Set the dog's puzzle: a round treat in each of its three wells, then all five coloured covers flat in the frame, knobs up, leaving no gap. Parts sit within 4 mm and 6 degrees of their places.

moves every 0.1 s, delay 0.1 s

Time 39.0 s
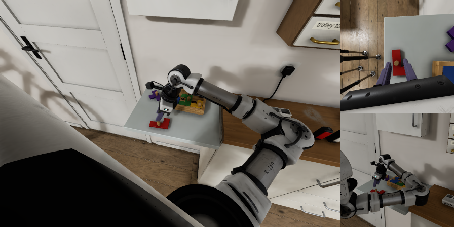C548 R484617346462592499498500600032e582580299

R500502500500498499500
hold
hold
R501507500
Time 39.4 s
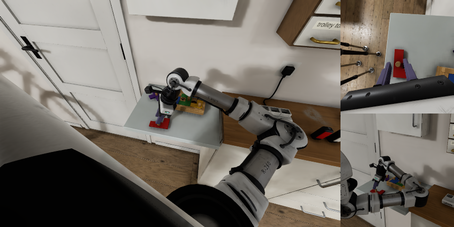C548 R484619346462593496490500600032e581582300

R501514500499501500500
R501517500
R501515500499500500491
R500511500
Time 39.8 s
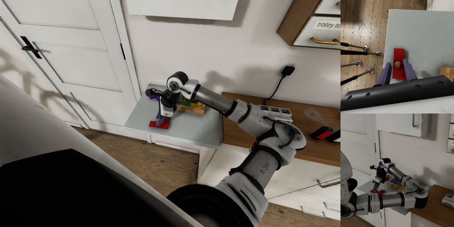C548 R484623345462593496491501600032e581584299

R500507500
hold
hold
R500500500500500500477
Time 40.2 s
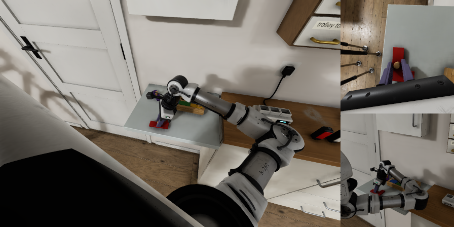C548 R484627345462593495491501600023e581586299

hold
hold
hold
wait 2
R502490503500510500500
